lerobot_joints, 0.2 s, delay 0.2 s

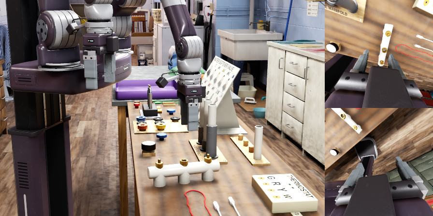R joints 28 -14 22 138 0 34 -28, 233 -284 321, 0 0 -100, 0 -100 0, 94. L joints -38 49 9 90 -1 32 71, 416 -83 169, 1 1 -100, 53 -85 0, 58. Torso joints 821. Base. Camera 759 -1335 527, -31 92 -23, 95 32 0
{"right_j1.pos": 28.5, "right_j2.pos": -14.2, "right_j3.pos": 22.2, "right_j4.pos": 138.3, "right_j5.pos": -0.2, "right_j6.pos": 33.7, "right_j7.pos": -28.3, "right_grip.pos": 100, "left_j1.pos": -37.7, "left_j2.pos": 48.9, "left_j3.pos": 9.3, "left_j4.pos": 89.7, "left_j5.pos": -1.1, "left_j6.pos": 32.0, "left_j7.pos": 70.8, "left_grip.pos": 62, "t1.pos": 821.4, "forward.pos": 0.0, "left.pos": 0.0, "turn_left.pos": 0.0}

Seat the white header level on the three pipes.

{"right_j1.pos": 28.4, "right_j2.pos": -14.2, "right_j3.pos": 22.2, "right_j4.pos": 138.3, "right_j5.pos": -0.1, "right_j6.pos": 33.7, "right_j7.pos": -28.3, "right_grip.pos": 100, "left_j1.pos": -41.8, "left_j2.pos": 58.6, "left_j3.pos": 9.3, "left_j4.pos": 81.0, "left_j5.pos": 0.2, "left_j6.pos": 30.3, "left_j7.pos": 76.1, "left_grip.pos": 65, "t1.pos": 821.4, "forward.pos": -0.2, "left.pos": -0.1, "turn_left.pos": 0.0}
